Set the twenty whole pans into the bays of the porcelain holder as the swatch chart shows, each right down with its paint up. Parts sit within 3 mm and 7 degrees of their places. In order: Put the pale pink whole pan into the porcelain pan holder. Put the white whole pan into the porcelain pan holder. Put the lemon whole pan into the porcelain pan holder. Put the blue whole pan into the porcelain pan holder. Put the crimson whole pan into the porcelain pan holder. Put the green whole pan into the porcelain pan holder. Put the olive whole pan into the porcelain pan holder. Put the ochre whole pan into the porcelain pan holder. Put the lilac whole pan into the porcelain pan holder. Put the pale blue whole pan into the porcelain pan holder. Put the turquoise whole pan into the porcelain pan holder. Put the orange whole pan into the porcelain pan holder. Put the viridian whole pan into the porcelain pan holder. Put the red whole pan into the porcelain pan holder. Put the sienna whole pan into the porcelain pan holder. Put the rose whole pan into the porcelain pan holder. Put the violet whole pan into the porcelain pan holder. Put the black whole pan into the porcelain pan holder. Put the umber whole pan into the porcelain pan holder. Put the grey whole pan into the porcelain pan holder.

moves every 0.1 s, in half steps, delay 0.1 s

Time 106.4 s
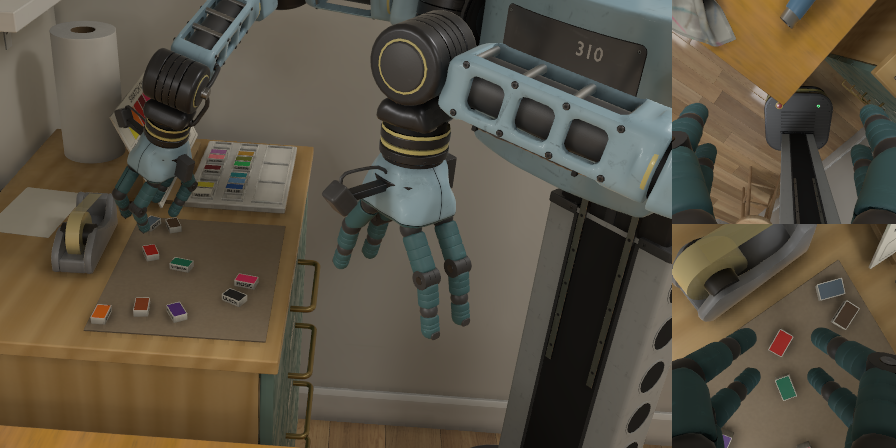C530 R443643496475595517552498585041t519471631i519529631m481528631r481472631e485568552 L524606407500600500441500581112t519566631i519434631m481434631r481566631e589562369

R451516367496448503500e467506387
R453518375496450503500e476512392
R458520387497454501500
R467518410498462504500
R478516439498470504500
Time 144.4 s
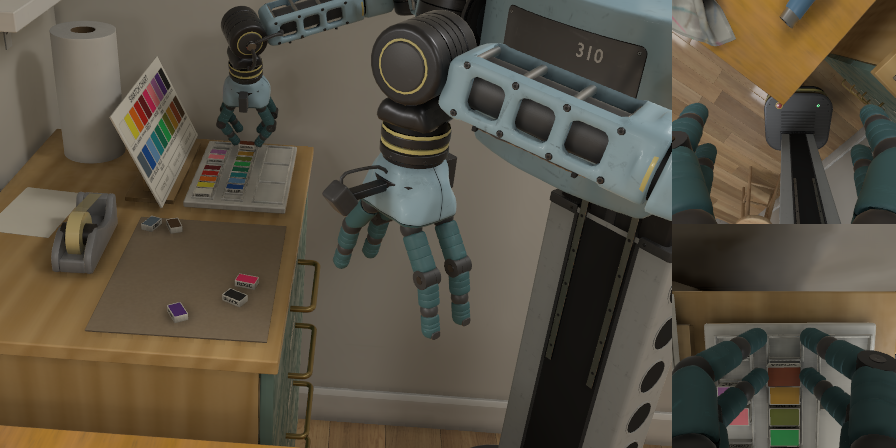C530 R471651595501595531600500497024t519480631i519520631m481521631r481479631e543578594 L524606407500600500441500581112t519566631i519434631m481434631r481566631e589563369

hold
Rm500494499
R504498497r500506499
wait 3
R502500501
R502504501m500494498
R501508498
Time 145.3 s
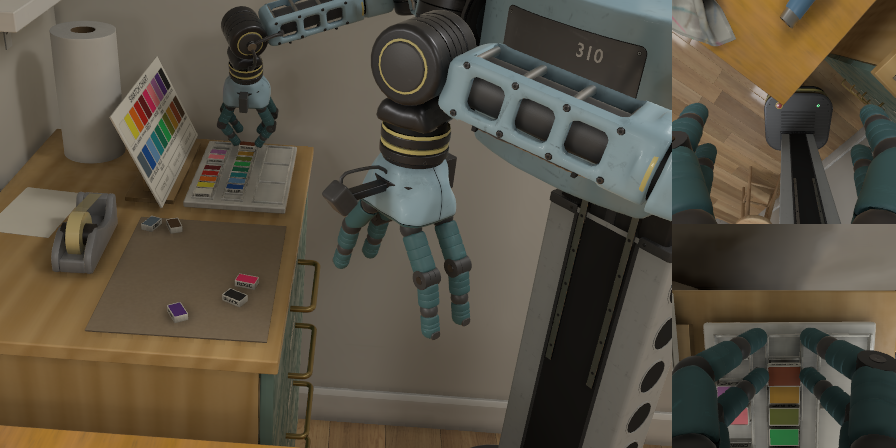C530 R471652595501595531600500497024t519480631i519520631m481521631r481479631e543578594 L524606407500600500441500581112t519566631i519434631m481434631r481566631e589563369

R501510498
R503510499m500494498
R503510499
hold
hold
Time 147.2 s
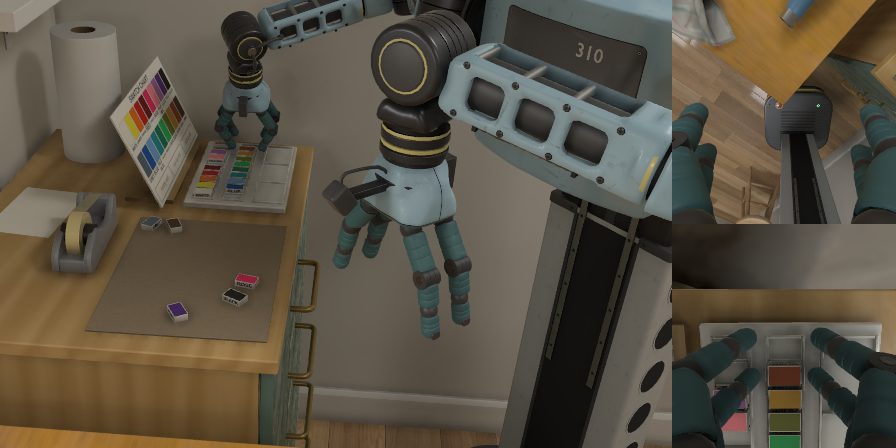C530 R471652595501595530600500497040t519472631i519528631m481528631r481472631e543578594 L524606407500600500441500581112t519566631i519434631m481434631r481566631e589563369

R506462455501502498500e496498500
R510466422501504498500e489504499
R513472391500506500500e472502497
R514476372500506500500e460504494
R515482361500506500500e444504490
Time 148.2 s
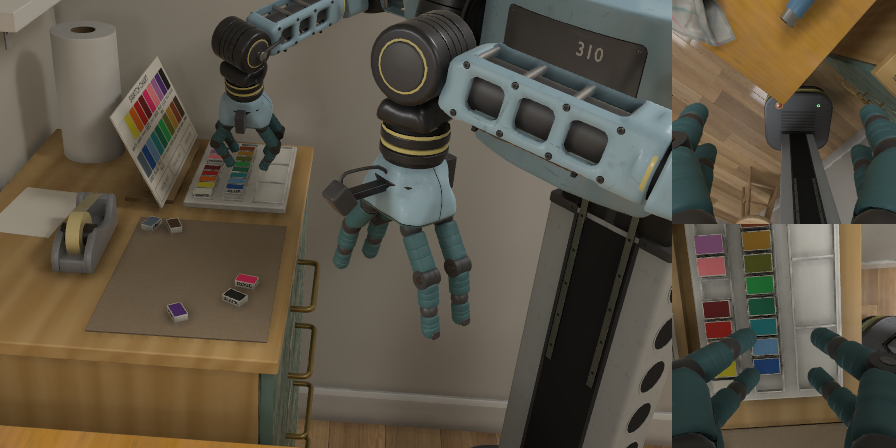C530 R476644550503595531599500489040t519472631i519528631m481528631r481471631e523576590 L524606407500600500441500581112t519566631i519434631m481434631r481566631e589562369

R517500380498514499500
R516504372498512499500
R516506364498510499500
R517510357498508499500
R516510355498508499500e390466382 Le500502500
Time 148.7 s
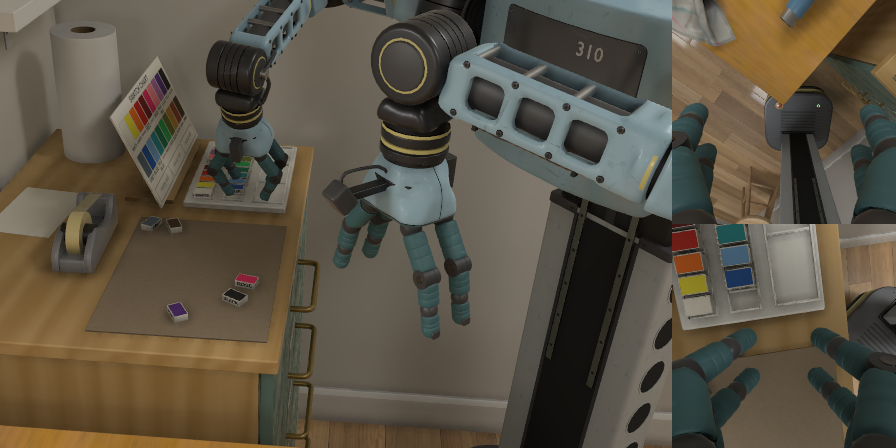C530 R478645524506595531598500482040t519472631i519528631m481528631r481471631e501571576 L524606407500600500441500581112t519566631i519434631m481434631r481566631e589562369

R516512355498508499500
R514512360
R514514367497506501500
R514516385497506501500
R513518412
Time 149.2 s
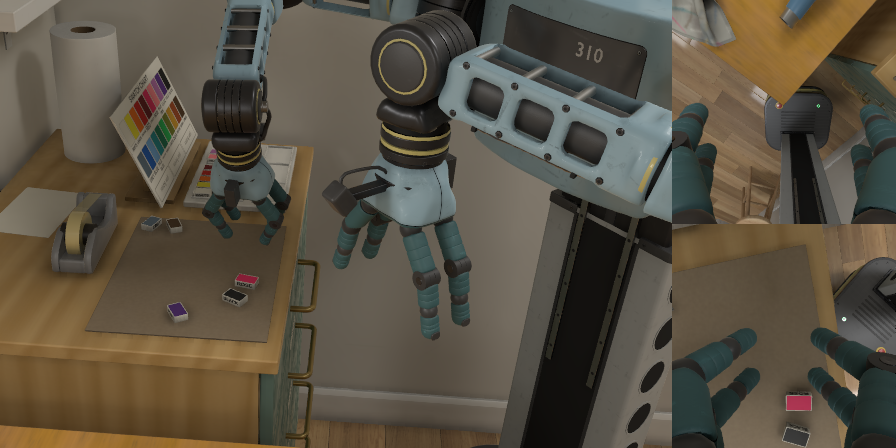C530 R481647497507595531597500477040t519472631i519528631m481528631r481471631e484567550 L524606406500600500441500581112t519566631i519434631m481434631r481566631e589562369

R509516441
R505510469
hold
hold
hold
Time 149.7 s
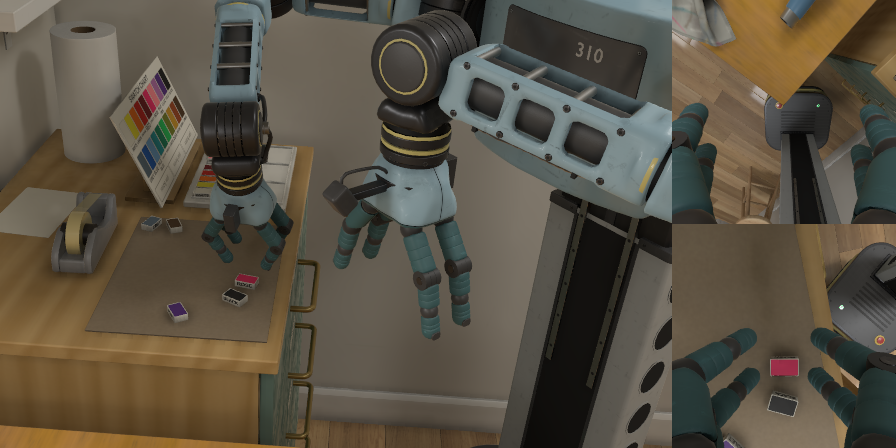C530 R482650489508595530597500476040t519472631i519528631m481528631r481471631e482567543 L524606407500600500441500581112t519566631i519434631m481434631r481566631e589562369

hold
R503510499
R502520501
R502530501
R502532501
R502530501
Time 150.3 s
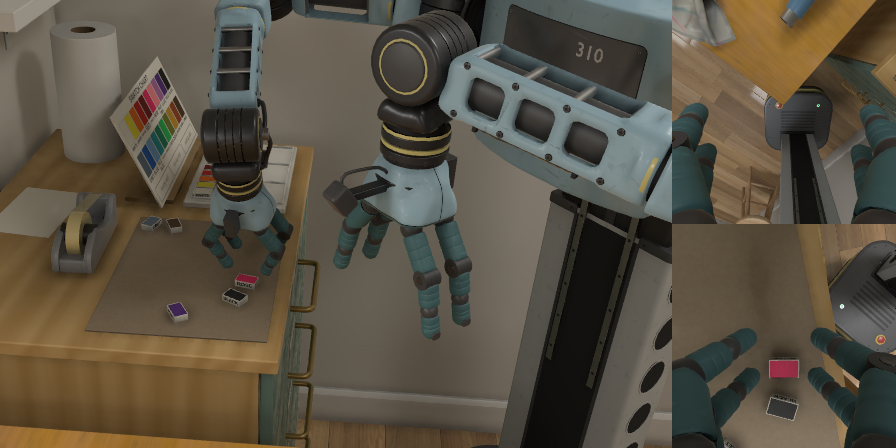C530 R482653489508595530597500476040t519472631i519528631m481528631r481471631e482569542 L524606407500600500441500581112t519566631i519434631m481434631r481566631e589562369

R502522501
hold
hold
hold
Rt500505500i500495500m500495500r500505500
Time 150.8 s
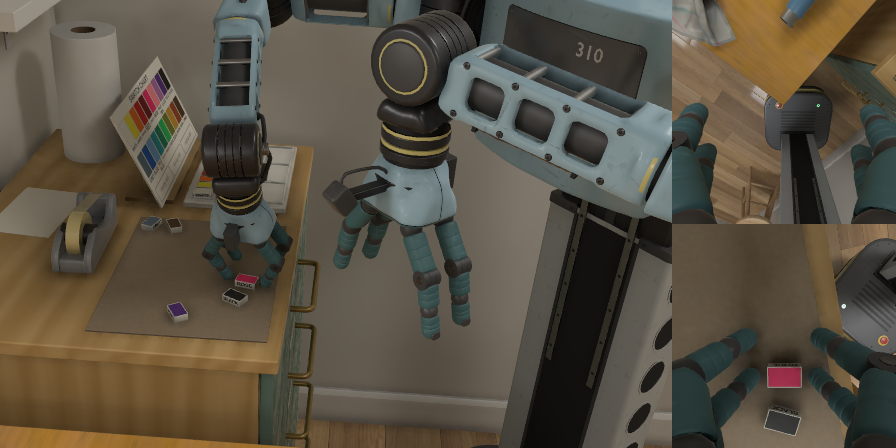C530 R482657489508595530597500476040t519472631i519528631m481528631r481471631e481570541 L524606407500600500441500581112t519566631i519434631m481434631r481566631e589562369

hold
Rt500505500i500495500m500495500r500505500
Rt500505500i500495500m500495500r500505500
Rt500505500i500495500m500495500r500505500
Rt500502499i500498499m500497499r500503499
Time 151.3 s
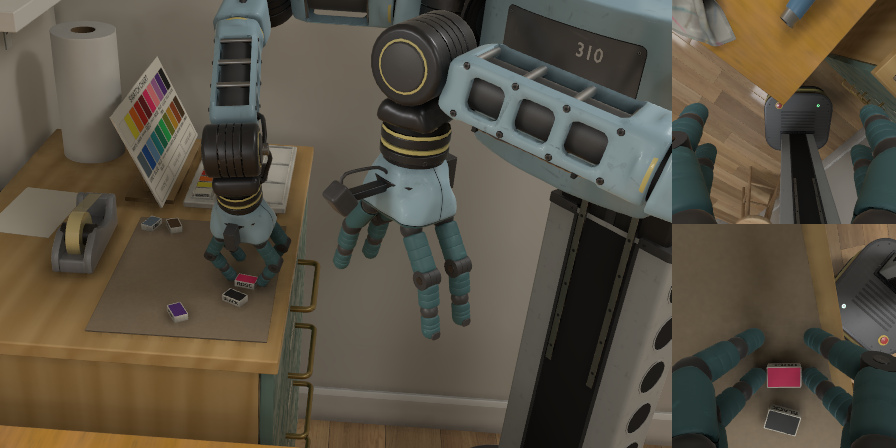C530 R482657489508595530597500476026t519479631i519521631m481522631r481478631e482570541 L524606407500600500441500581112t519566631i519434631m481434631r481566631e589562369

Rt500504499i500494498m500493498r500508498
Rt500507497i500489496m500487495r500513495
Rt500508497i500486495m500484494r500516494
hold
R502496501i500495498m500486495r500514495
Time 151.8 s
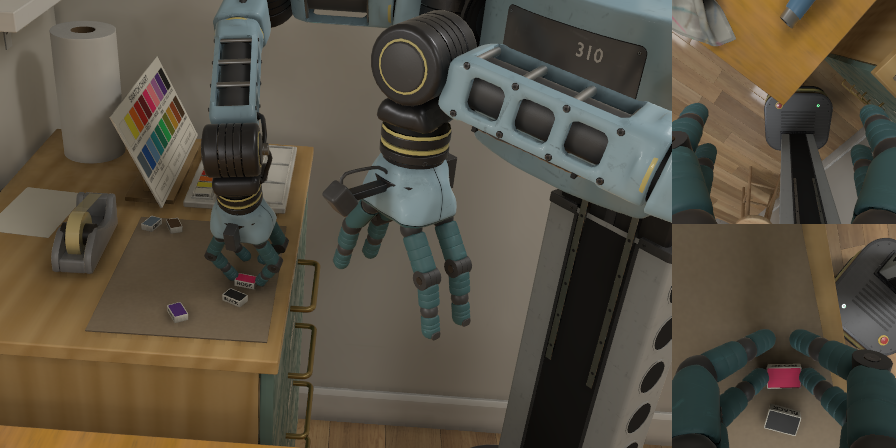C530 R482657489508595530597500476004t519488628i519508626m481520630r481480630e482570541 L524606407500600500441500581112t519566631i519434631m481434631r481566631e589562369

R500482504t500499501i500501501m500487496r500512496
R498464512i500503502m500488497e505482516 Le500500500
R492456541500498500500t500497502i500505503m500491498r500509498e513478548
R485456574500496500500t500495501i500509503m500496499r500504499
R478462604500494500500t500493502i500511503m500499500r500500501
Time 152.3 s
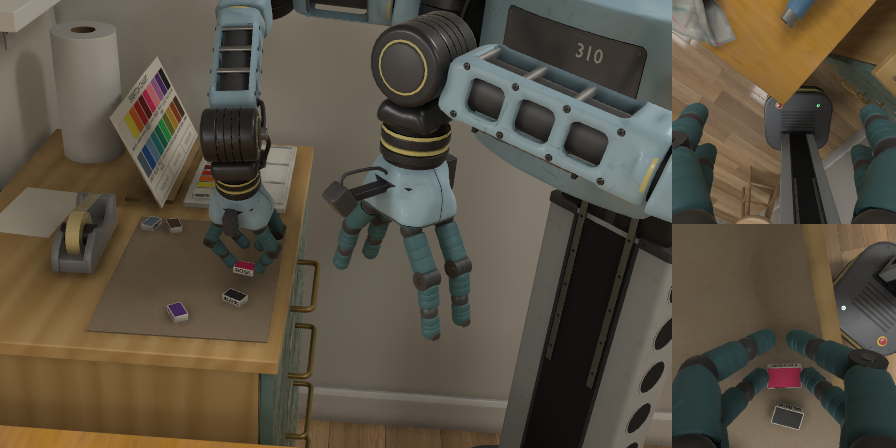C530 R480651494507595530597500477010t519485629i519512629m481521631r481479631e483567548 L524606406500600500441500581112t519566631i519434631m481434631r481566631e589562369

R473468622500494500500
R470474632500494500500m500499500
R470476636502492501500
R469480638502492501500i500501501m500498500
R469482638502490501500r500503499
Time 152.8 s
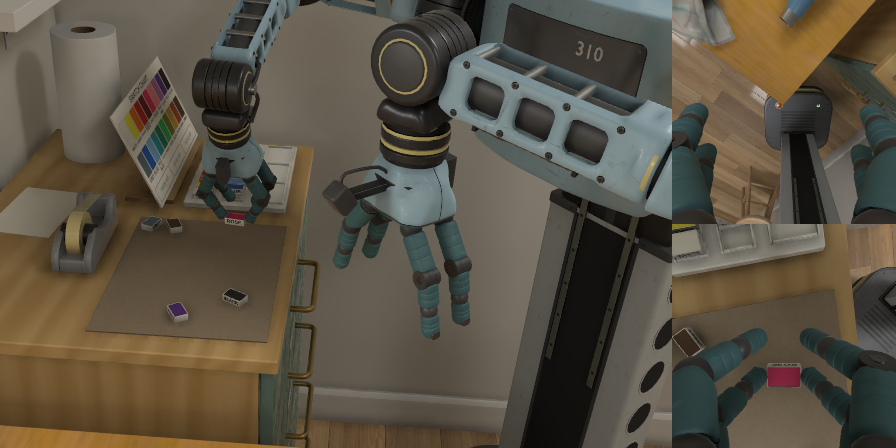C530 R474645520506596529598500482024t519480631i519520631m481522631r481478632e498570572 L524606407500600500441500581112t519566631i519434631m481434631r481566631e589562369

R468488640503488499500e593534577
R468494641504484500500
R466502640502486501500m500497499r500503499
R467506639502488501500r500503499
R466508640502492501500m500496499
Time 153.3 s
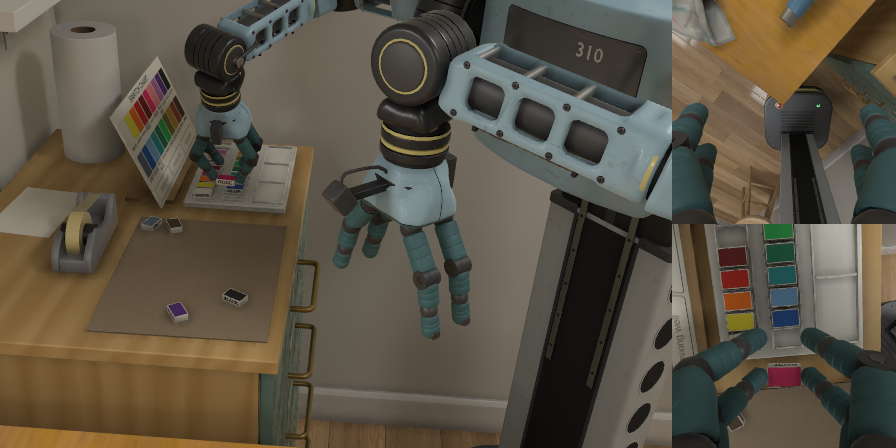C530 R466644548504596529600499490024t519480631i519520631m481522631r481479631e517576587 L524606407500600500441500581112t519566631i519434631m481434631r481566631e589562369

R467512639504492502500e558516524
R470516632504492502500r500504499
R473522619m500496499
R480526593504494502500
R486528565
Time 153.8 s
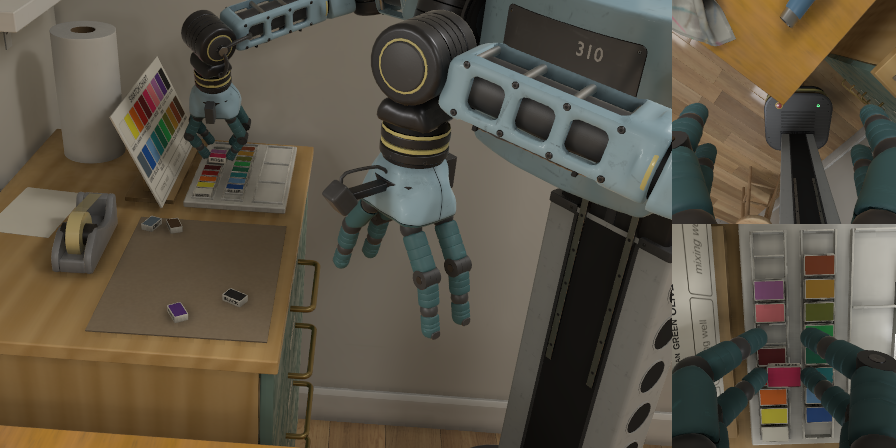C530 R460648574502595530600499495024t519480631i519520631m481522631r481479631e526578590 L524606407500600500441500581112t519566631i519434631m481434631r481566631e589562369

R492520536m500495499
hold
Rr500505499
hold
hold
R500502500m500495498
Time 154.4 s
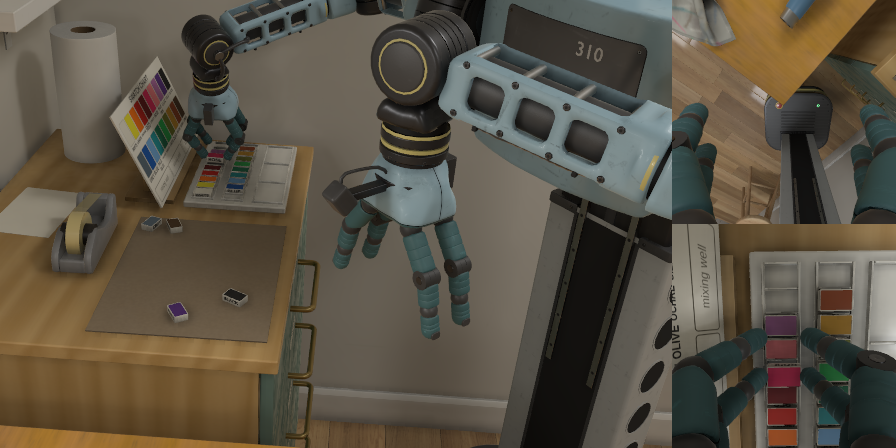C530 R459651579501595531600500496024t519480631i519520631m481521631r481479631e526578591 L524606407500600500441500581112t519566631i519434631m481434631r481566631e589562369

R498506499r500505499
R499510497
R501512498m500495499
R503512499m500494499r500506499
R503512499
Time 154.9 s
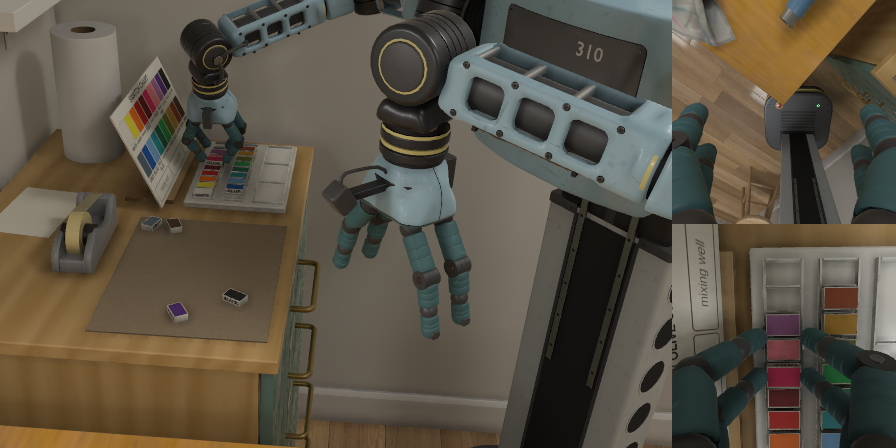C530 R458653578501595531600500496024t519480631i519520631m481521631r481479631e525577590 L524606407500600500441500581112t519566631i519434631m481434631r481566631e589562369

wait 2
Rr500506498
hold
R502500501
Rr500507498
Rt500493500i500507500m500502499r500499499
Rm500503499r500497499
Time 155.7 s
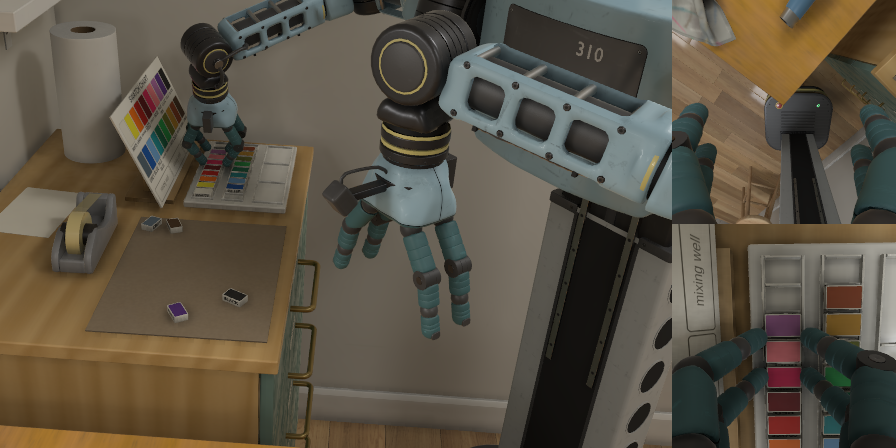C530 R458654578501595531600500496027t519478631i519521631m481522631r481479631e524577590 L524606407500600500441500581112t519566631i519434631m481434631r481566631e589562369

Rt500494500m500504499r500496499
Rm500504499r500496499
Rm500504500r500496500
Rm500503501r500497501
R503492499
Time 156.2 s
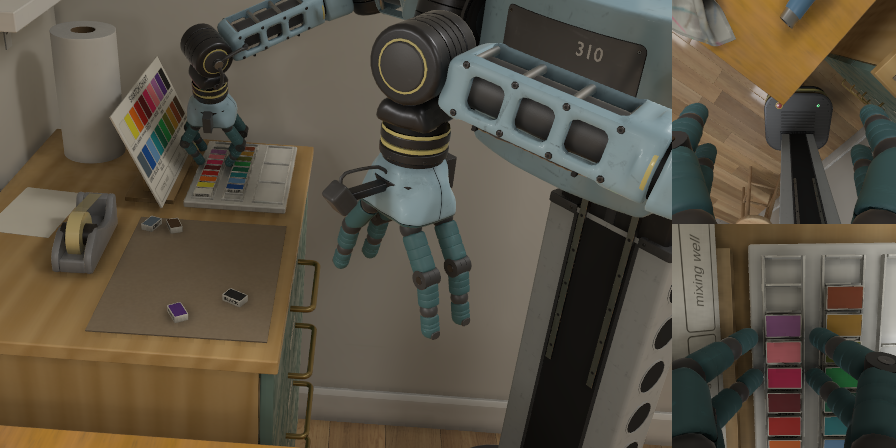C530 R458654578501595531600500496038t519473631i519527631m481527630r481474630e524577590 L524606407500600500441500581112t519566631i519434631m481434631r481566631e589562369

R503484499
R503470495499502502500e508508502
R504452488499506502500
R504442463499512502500t500499500i500501500m500501500r500499500
R506438429500522500500
